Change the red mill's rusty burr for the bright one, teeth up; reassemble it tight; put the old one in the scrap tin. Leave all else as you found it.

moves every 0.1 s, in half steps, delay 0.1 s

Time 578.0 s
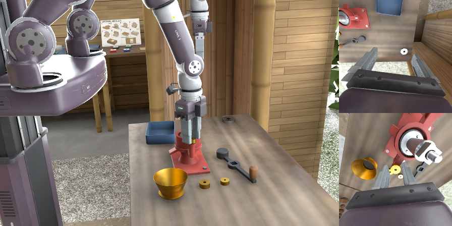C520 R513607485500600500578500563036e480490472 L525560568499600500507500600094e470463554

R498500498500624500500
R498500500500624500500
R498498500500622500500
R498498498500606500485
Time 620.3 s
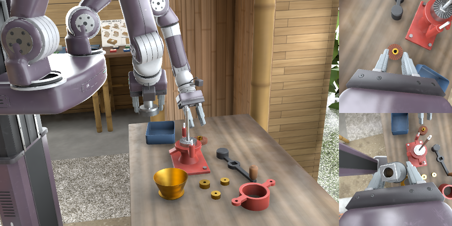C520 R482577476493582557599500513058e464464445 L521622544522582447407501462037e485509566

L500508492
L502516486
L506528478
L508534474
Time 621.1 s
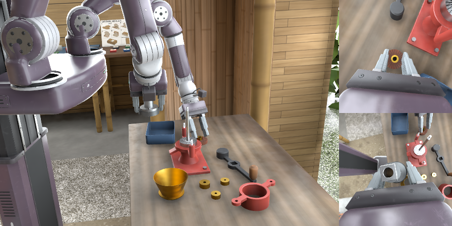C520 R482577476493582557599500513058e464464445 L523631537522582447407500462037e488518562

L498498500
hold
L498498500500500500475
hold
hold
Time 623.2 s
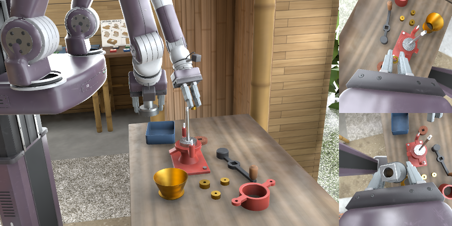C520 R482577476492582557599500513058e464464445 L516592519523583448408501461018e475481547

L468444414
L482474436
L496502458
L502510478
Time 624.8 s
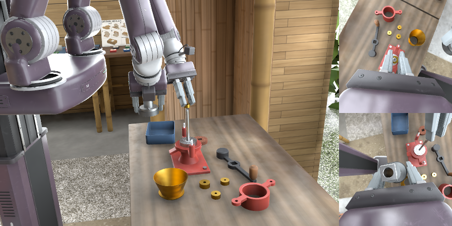C520 R482577476493582557599500513058e464464445 L511585499522582447408500462018e468476535

L498526502
L498540502
L498558500
L498576500
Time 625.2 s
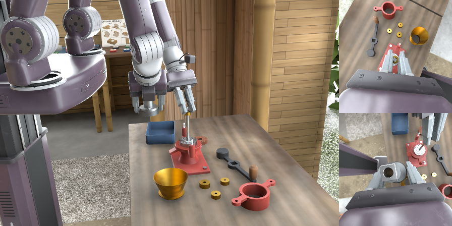C520 R482577476493582557599500513058e464464445 L511594499522582447407500462018e471483535

L498584502
L498578502
L498564502
L498540502
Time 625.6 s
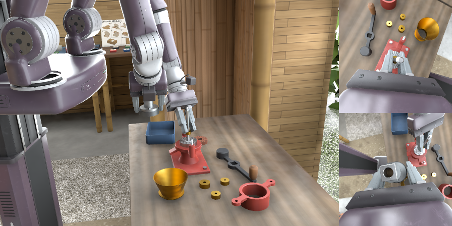C520 R482577476493582557599500513058e464464445 L511609499522582447407500462018e475495534

L498518500
hold
L498500500
hold
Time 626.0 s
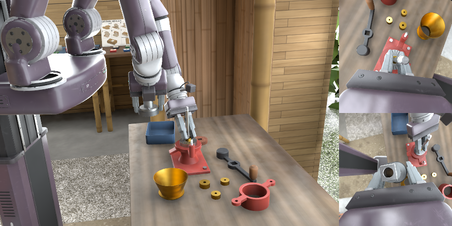C520 R482577476493582557599500513058e464464445 L511614499522582447408500462018e476500534

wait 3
L498498502500500500519
R498498500502500498500 L498496502
L494488508
R498496500 L490474516
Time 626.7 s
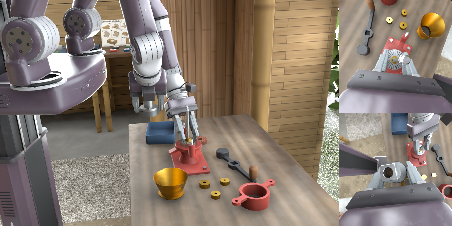C520 R482577476493582557599499513058e464464444 L511613499522582447408500462037e476499534

L486456528
R498496502 L482438542
R508498510 L484428560
R522498522 L494428574
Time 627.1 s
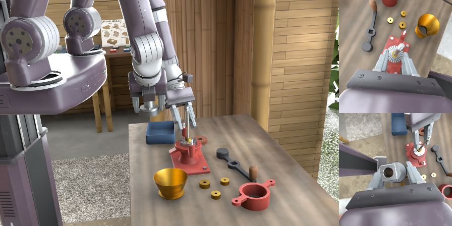C520 R482577476493582557599499513058e464465445 L508603506523582447408501462037e472488541

R544498544 L518452590502504502500
R566496562500502500500 L540480600502504502539
R582498576500504500500 L558506602500504502500
R588498580 L566520602500504500500
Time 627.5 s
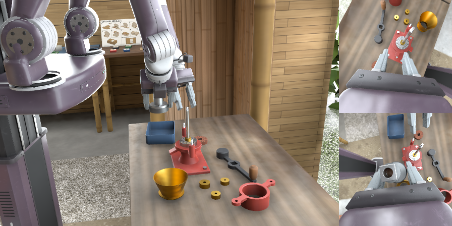C520 R493577487493582557599500512058e470468453 L513594525522582447407500463070e476484553

R580502578 L568526600502504500500
R566506568502504498500 L566526596502504500500
R540512550 L562524590502504500500
R514516530 L554522580
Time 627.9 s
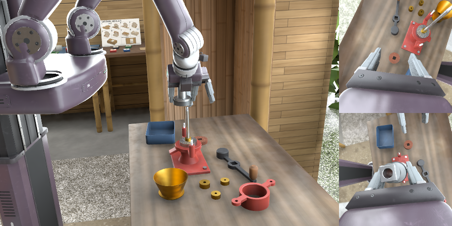C520 R508578501493582557599500511058e475473460 L526599543519582445406500466076e483491563

R502510512 L540516560502502498500
L524508536
L510502516
hold
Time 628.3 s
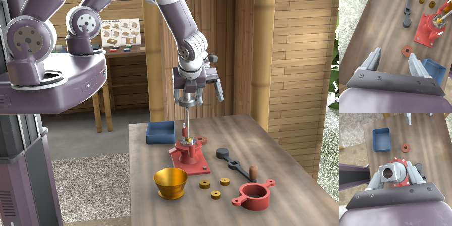C520 R510581505494582557599500510058e477476463 L536603556518582445405500468076e487500571

hold
hold
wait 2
L500498496
hold
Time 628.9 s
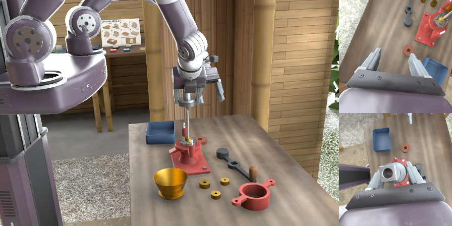C520 R510581505494582557599500510058e477476463 L536603557519582446405501468076e487500571

hold
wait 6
R496496496
hold
hold
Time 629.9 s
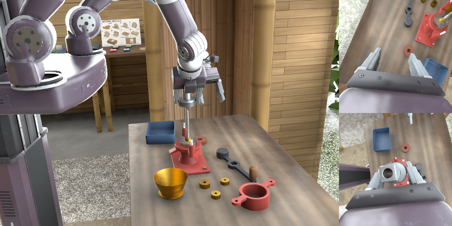C520 R510581505494582557599500510058e477476463 L536603556519582446405501468076e487500571

hold
R498502498498496500500
R498506496498492500500
R498512496500494500500
R498518498
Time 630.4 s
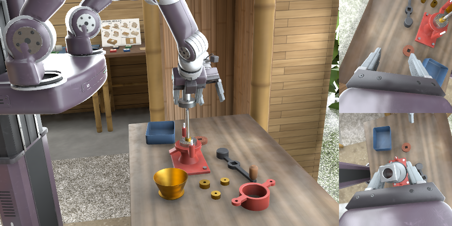C520 R510582505492582556599500514058e478477463 L536603556519582446405501468076e487500571

R498522498
R498524498
R496534496
R496546496
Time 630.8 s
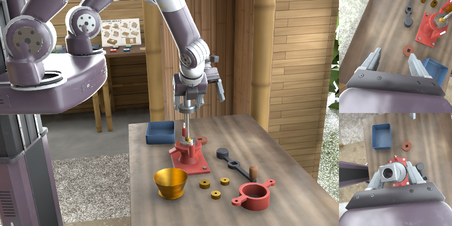C520 R510588505492582557599500514058e481482463 L536603556519582446405501468076e487500571

R498564498
R500574498
R498566498
R498552498
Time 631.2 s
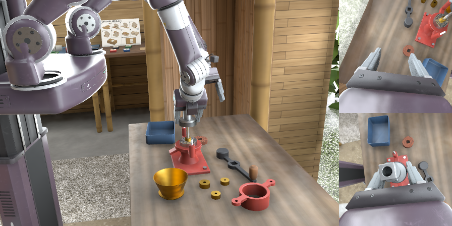C520 R510602505492582557599500514058e486494465 L536603556519582446405501468076e487500571

R498532498
R498514498
R498504498
hold
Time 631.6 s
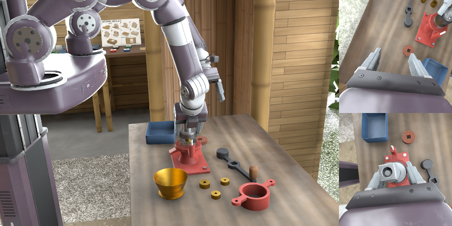C520 R510609505492582557599500514058e487499465 L536603556519582446405501468076e487500571

hold
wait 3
R496498498
R496504498
R498508498
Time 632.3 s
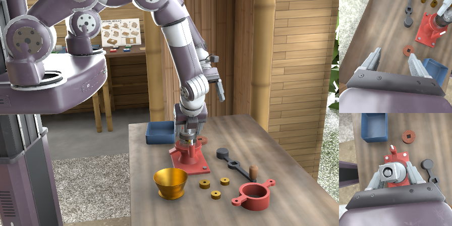C520 R510609505492582557599500514058e487499465 L536603556519582446405501468076e487500571

R498508498
R498508498
R496508498
R498504498
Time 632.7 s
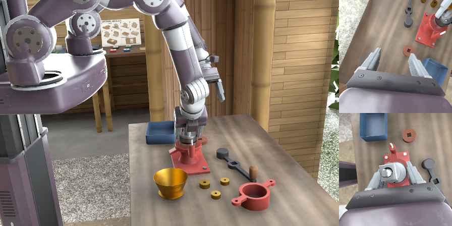C520 R510612505492582557599500514058e488501465 L536603556519582446405501468076e487500571

R498500498
hold
hold
R498500498500500500510
R498498498500500500516
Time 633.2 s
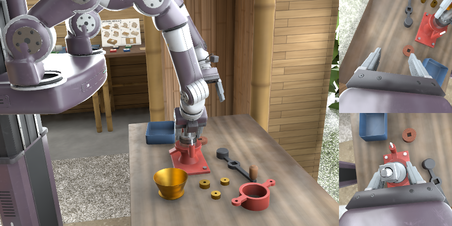C520 R510612505492582557599500514058e488502465 L536603556519582446405501468076e487500571

hold
R498494498
R498484488
R500468478
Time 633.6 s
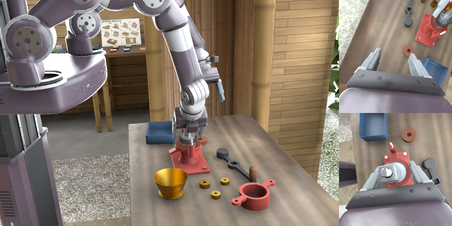C520 R510611505492582557599500514074e488500464 L536603556519582446405501468076e487500571

R502452468
R504444460500502500500
R508446456500512500500
R514456454500522500500
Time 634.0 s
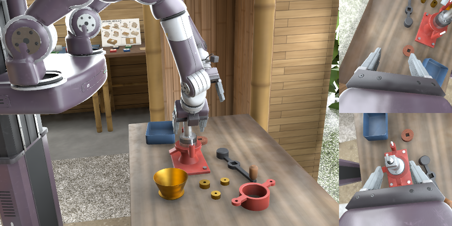C520 R511603499493582557599499513074e486493460 L536603556519582446405501468076e487500571

R530476438500536502500
R546498418500548502520
R562522404500552500500
R568540400500552500500
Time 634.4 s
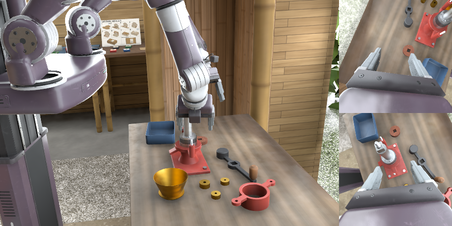C520 R518598486507582557599500488094e484488451 L536603557519582446405501468076e487500571

R570548398498552500500
R570550398498552498500
R570550398498552498500
R566550400498550498500
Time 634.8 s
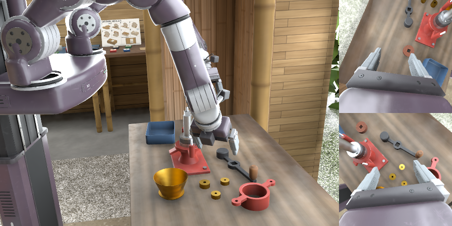C520 R535608462529582550586501448094e488501436 L536603556519582446405501468076e487500571

R562544408498546498500
R554538418498542498500
R540526440498532500500
R524516462498520500500
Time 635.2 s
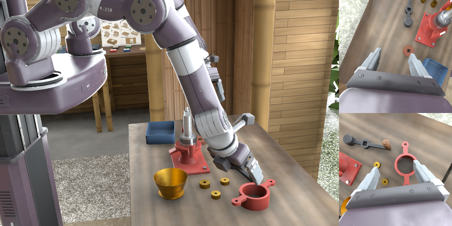C520 R547618444543582538566501424094e489510430 L536603556519582446405501468076e487500571

R510506484
R502500496
R500498500500500498500
hold
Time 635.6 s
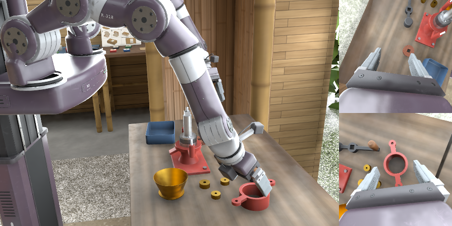C520 R549619441545582535561500421094e490512429 L536603556519582446405501468076e487500571

hold
hold
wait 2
R498498502
hold
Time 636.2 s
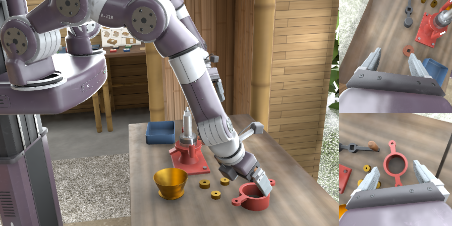C520 R550619441546582535561500421094e490512429 L536603556519582446405501468076e487500571

hold
hold
R496498500500502500500
hold
hold
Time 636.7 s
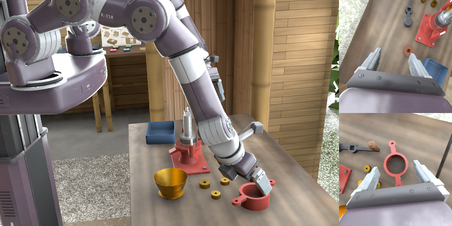C520 R549619441546582535560500420094e490512429 L536603556519582446405501468076e487500571

hold
R504508504
R508518508
R514530514
